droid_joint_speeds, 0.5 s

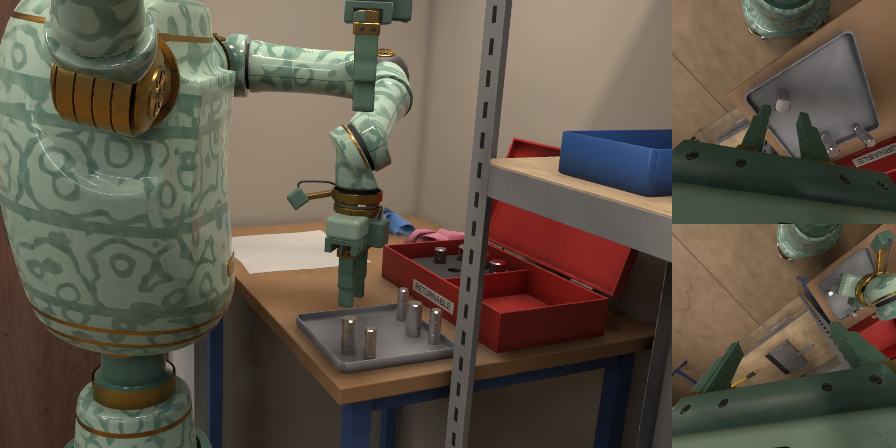R joints -5 134 38 122 -73 100 -162, 327 -251 389, 0 0 -100, 0 100 0, 110. L joints 96 1 -106 104 -120 89 -123, 330 -56 95, 0 1 -100, 35 94 1, 34. Torso joints 370. Base. Camera 311 -1039 449, -1 97 -25, 100 2 5

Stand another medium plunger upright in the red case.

[0.00, 0.00, 0.00, 0.00, 0.00, 0.00, 0.00, 0.00, -0.05, -0.02, -0.05, -0.04, -0.04, -0.05, 0.02, 0.69, 0.000, 0.000, 0.000, 0.000]
